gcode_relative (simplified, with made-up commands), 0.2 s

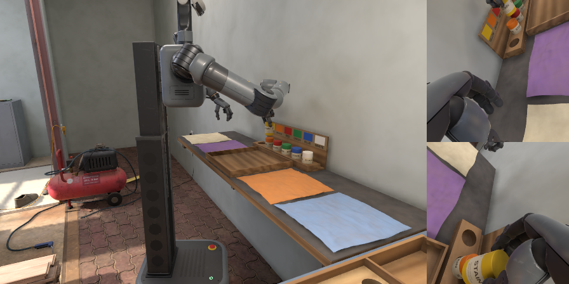R 454 177 962, 26 0 -97, -5 100 -1, 36, tips 17 20 123, 26 73 125, 6 72 124, -14 43 56. L 220 519 936, 5 8 -100, -89 46 -1, 54, tips 17 -12 124, 27 -82 125, 6 -82 125, -13 -40 67. Base. Camera 190 -1204 1218, -2 97 -25, 100 2 -1

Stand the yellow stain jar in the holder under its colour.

T1 G91 G1 X-9.1 Y38.4 Z-2.8 A0.1 B0.1 C2.2 S21.7
T2 G91 G1 X0.0 Y0.0 Z0.0 A0.0 B0.0 C0.0 S53.7
